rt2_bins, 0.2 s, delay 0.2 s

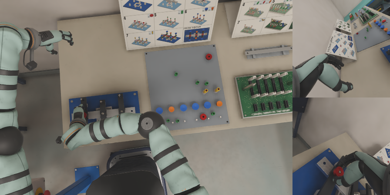R 439 144 61, 1 -1 -100, 100 -1 1, 29, tips 11 19 104, 20 61 105, 5 59 105. L 662 125 296, 0 0 -100, -49 87 0, 50, tips 13 -8 105, 20 -71 106, 5 -71 106. Base. Camera 308 -125 1042, 17 -2 -99, -15 -99 0

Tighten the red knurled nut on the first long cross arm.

0 127 127 127 127 129 214 157 129 128 128 128 128 128 128 128 128 128 128 128 128 128 128 97 128 128 128 128 128 128 128 128 128 128 128 128
